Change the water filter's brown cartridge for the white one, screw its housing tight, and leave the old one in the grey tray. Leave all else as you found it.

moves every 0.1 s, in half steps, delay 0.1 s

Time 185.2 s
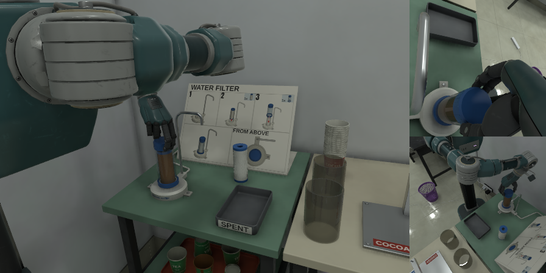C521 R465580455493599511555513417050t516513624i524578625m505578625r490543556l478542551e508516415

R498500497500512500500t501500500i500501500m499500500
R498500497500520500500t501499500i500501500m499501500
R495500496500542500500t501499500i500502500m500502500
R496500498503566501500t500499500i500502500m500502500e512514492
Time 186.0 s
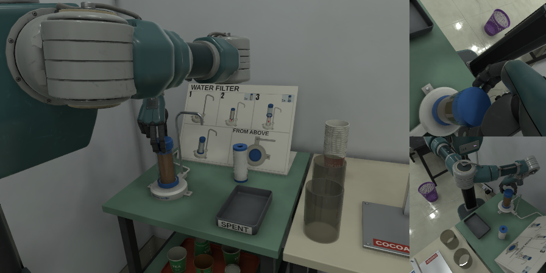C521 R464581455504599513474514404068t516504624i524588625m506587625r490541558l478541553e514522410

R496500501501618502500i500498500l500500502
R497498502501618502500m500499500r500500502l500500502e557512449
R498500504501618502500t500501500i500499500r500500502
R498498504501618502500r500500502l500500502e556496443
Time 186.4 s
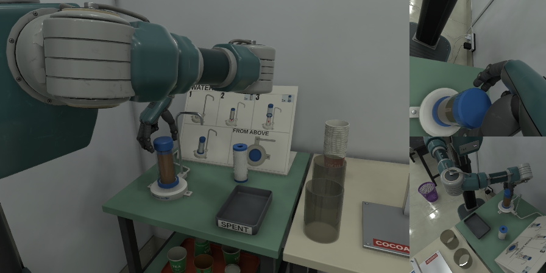C521 R464581455513599505410514460067t515506624i524587625m506587625r490540563l478540556e526524399

R498498504503612501500r500500502
R498498504503604501500r500500502l501500502
R497500502501598502500
R499498503501594502500
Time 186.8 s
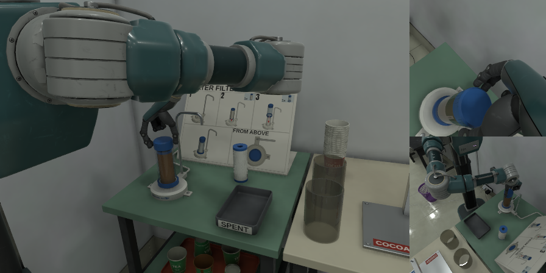C521 R464581455513599496406514530066t515506624i524587625m506587625r490540565l478540558e533522392

R499498503500592500500e512498485
R498498501500592500500
R498500501500594500500
R500500500500600500500
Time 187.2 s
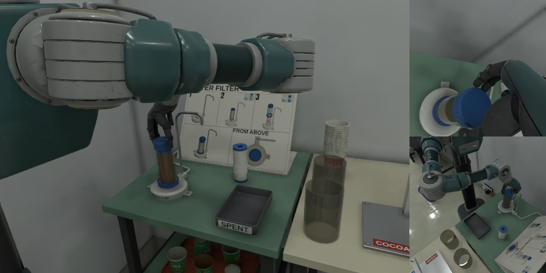C521 R464581456507599488447514584066t515506624i524587625m506587625r490540566l479540559e536521388

R500500500500606500500
R500498500500612500500e462524540
R500500500499616498500
R501500497499618498500e441530552
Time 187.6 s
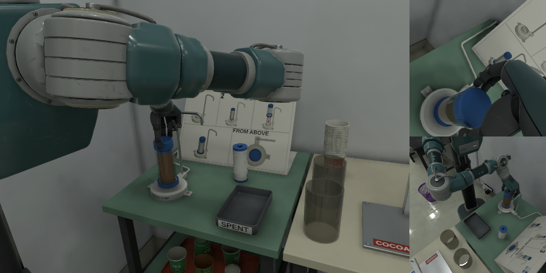C521 R465580456496599487522514597066t515506624i524587625m506587625r490540566l479540559e531526393

R499500496497620499500e440502558
R499502496497620499500e443452565
R499502496497618499500e446428563
R499498496496606498500e454466543
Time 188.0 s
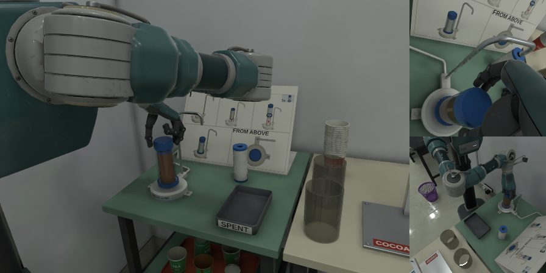C521 R465581456486599496593514534066t515506624i524587625m506587625r490540566l479540559e517522408

R498498494496586498500
R498500494497556499500
R499500496500524500500
hold
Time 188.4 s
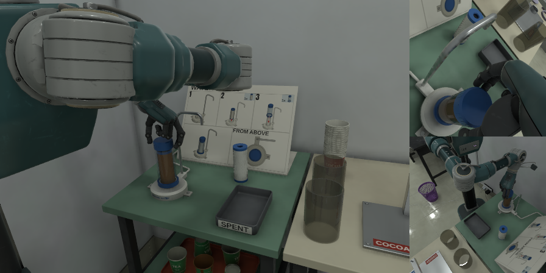C521 R465581455487599503597514481066t515506624i524587625m506587625r490540566l479540559e512525411

hold
hold
R497498499499498498500t500506500i500495500m500495500
R497498499499494498500
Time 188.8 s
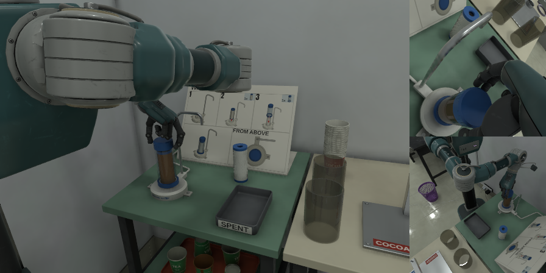C521 R465580455487599503597513481064t515507624i524585625m506586625r490540566l479540559e511524411

R499500498500492500500t500505500i500495500m500495500
R499500498500492500500t500505500i500495500m500495500
R499500498500486500500t499500500i500495500m500495500
R498500501500476500500i500499500m500495500e511480498
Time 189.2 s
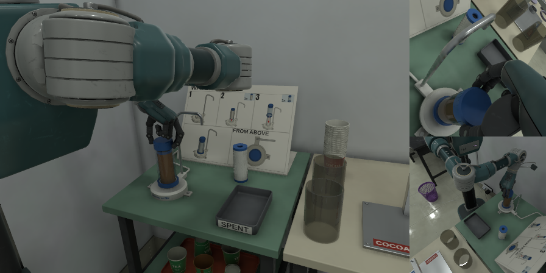C521 R465581455487599501598513488055t516511624i524580625m506580626r490540566l479540559e512524411

R498500501500454500500t500512499i500495499m500495498r500500499
R497498502500432500500t501527496i499489499m500490497r500500497l500500498e523448492
R497498502500410500500t502537491i499483497m500484495e534438482
R498498504500392500500t502535492r500500497l501500497
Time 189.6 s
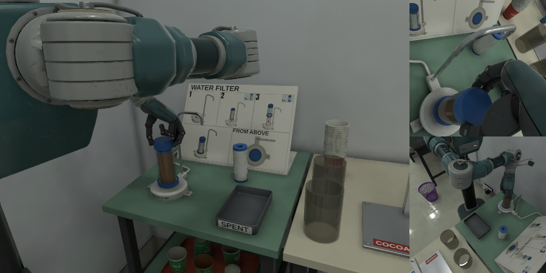C521 R465581455488599495593513535051t516513624i524579625m506579625r490540564l479540557e517514409

R498498504501384502500t502535491i498481497m500482495r500500497
R495498503501384502500i498482497r500500497l501501498
R494498502502384499500t502536491r500500497l500500498
R494498502502384499500
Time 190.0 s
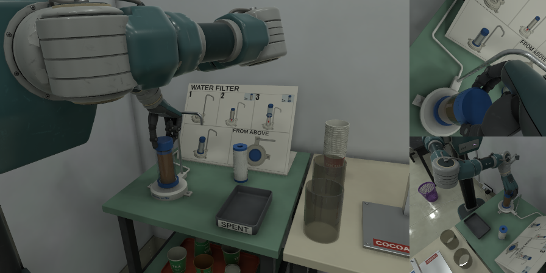C521 R465581456496599487533514593051t516513624i524578625m506579625r490540560l479540555e528508399

R494498502500390500500r500501497l500500498
R494498499501398502500
R494498499501408502500
R494498499500416500500r499501498l500501498
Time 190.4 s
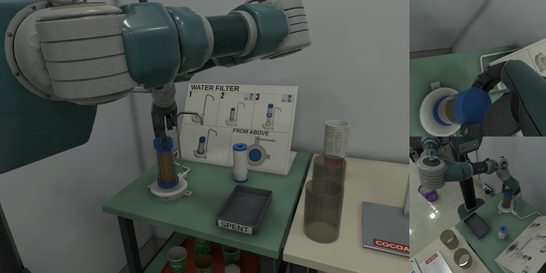C521 R464580455505599487466514593051t516513624i524578625m506579625r490541558l479540553e534505393

R494500499500422500500
R494500499500422500500
R494500499500422500500t503536491r500502499l500501499e502550499
R494500499500422500500e499586498
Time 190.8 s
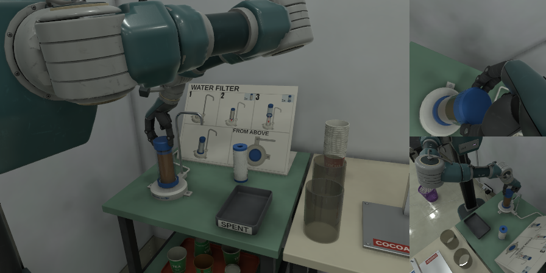C521 R464580455512599493415514552051t516512624i524578625m506578625r490542556l478541551e534507393

R496500498500414500500e483598511
R495500496499400498500
R497500495499388498500
R498500494499384498500
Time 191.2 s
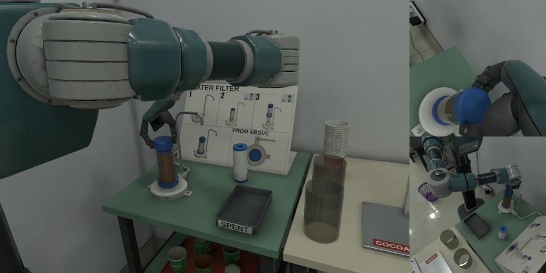C521 R464580455514599503403514483051t517513625i524578625m506578625r490543556l478542550e529521398

R498500494497382499500e442500556
R498500494499380498500
R501500494499380498500
R501500494499382498500t500536491m500484496e444484545
